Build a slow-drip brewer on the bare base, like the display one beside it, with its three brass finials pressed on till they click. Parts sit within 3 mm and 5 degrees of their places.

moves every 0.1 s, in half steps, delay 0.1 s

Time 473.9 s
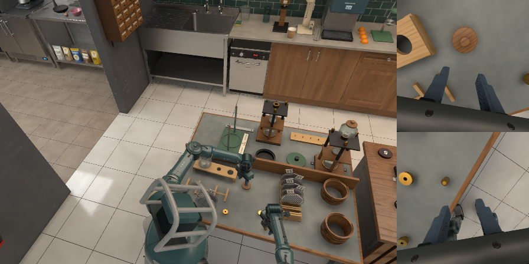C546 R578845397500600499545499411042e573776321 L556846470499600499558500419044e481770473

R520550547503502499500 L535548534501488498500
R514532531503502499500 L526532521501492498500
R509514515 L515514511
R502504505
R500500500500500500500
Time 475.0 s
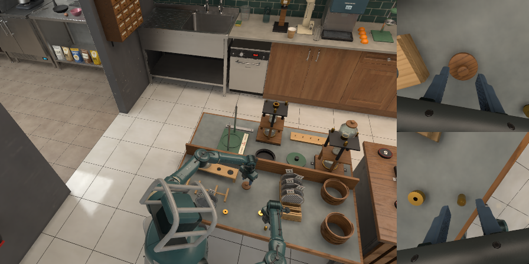C546 R582855406500600500543500410042e566783334 L562858476500600500565500424044e491778467

L499546497
L497528501
hold
L500500500
hold
L500500500500500500464
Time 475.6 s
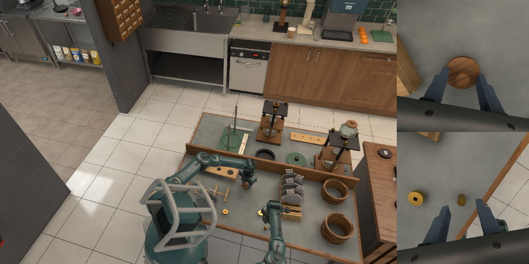C546 R582855406500600500543500410042e567783334 L562865476500600500565500424044e492783465

hold
hold
hold
hold
hold
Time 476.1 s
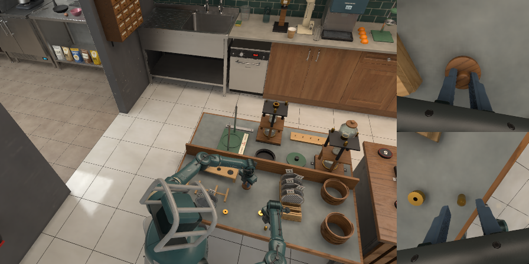C546 R582855406500600500543500410042e567783334 L562865476500600500565500424020e492783465

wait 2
R495514502e498500504
R488530501
R491538500
R497542501
R500542500
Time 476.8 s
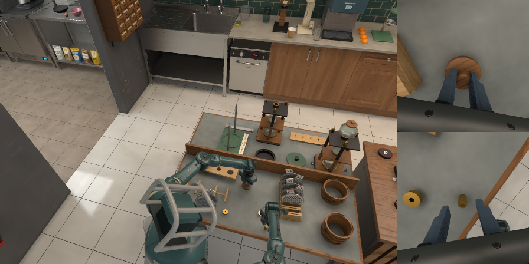C546 R581860406500600500543500410042e566785335 L562865476500600500565500424020e492783465

R500538500
R500522500
R500508500
hold
hold
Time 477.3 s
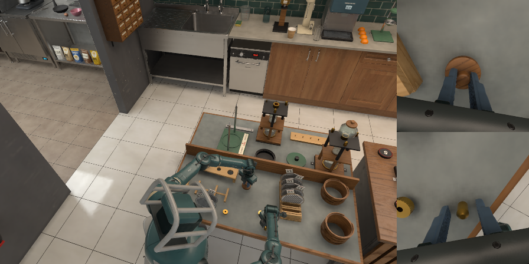C546 R581868406500600500543500410042e563789336 L562865476500600500565500424020e492783465

R500500500500500500460
R500500500500500500460
R500500500500500500463
hold
hold
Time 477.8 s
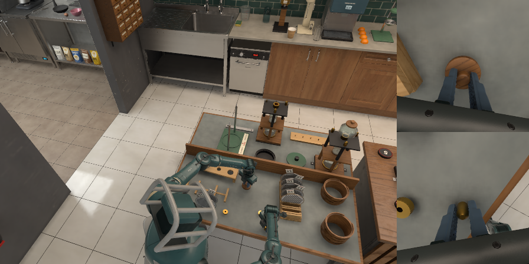C546 R581868406500600500543500410017e563789336 L562865476500600500565500424020e492783465

hold
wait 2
R500472500 L500470500
R499442497 L499436497e490458517
R494420484 L487412485
R488412468e536444451 L470406471
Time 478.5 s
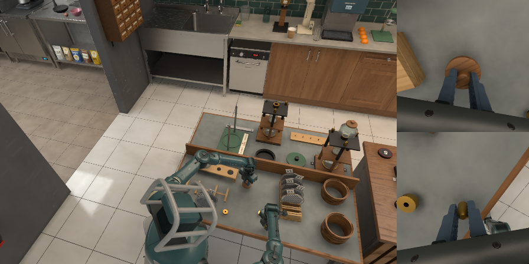C546 R581862406500600500543500410017e565786335 L562859476500600500565500424020e491779467

R481414451 L458408458
R476422438 L451414449
R475426431 L448418445
R473426430 L448418445
R473426430 L446418444
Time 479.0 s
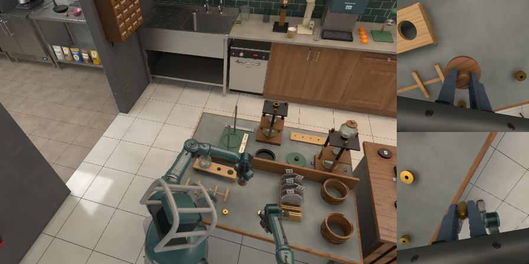C546 R576840392501600500543500410017e574773317 L551835464500600500565500424020e477765475

R475426431 L446418444
R475424431 L446418444
R475426431e501458436 L447416447
R474426433e497456435 L447418447
R474426433 L446418444e476466500
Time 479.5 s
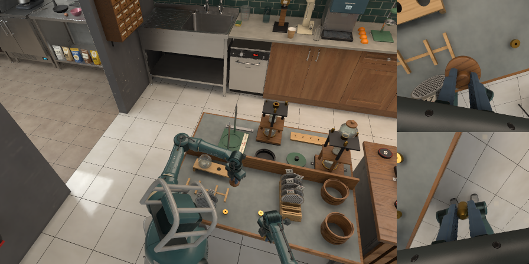C546 R569819373501600500543500410017e577763298 L536812450500600500565500424020e466757478

R475426431 L447418443e476464500
R473426430 L449416443e481464498
R473424430 L448416445e486466496
R474424433 L448418445e490464493
R474426433 L451424449498500499500
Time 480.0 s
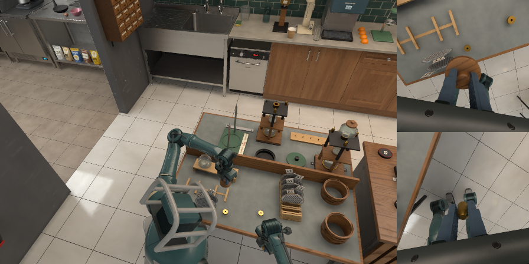C546 R561797353501600500543500410017e572752278 L520788434500600501565500424020e460746477

R475428434 L457432454
R477432439 L468448465
R480440447 L478464477
R483456459 L490482489
R490470473 L497494497
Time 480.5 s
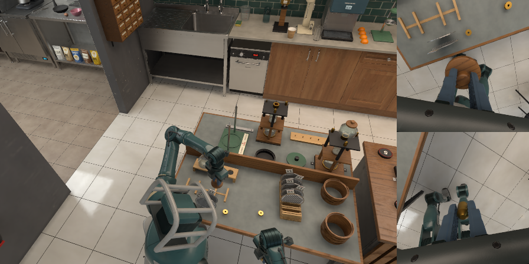C546 R555779337501600500543500410017e566747265 L511773425501600500565500424020e459740475

R497484488
hold
R500500500
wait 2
B498502504
B496505512
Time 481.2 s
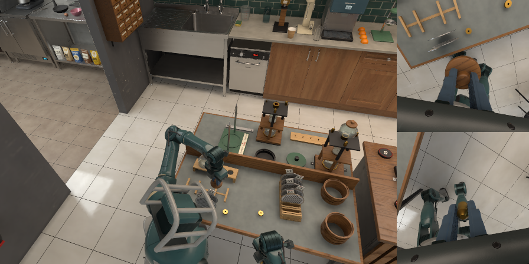C546 R554777334500600500543499410017e565747264 L511773424500600500565500424020e459740475

B492508520
B489512528
B486515536
B483518544
B480521551
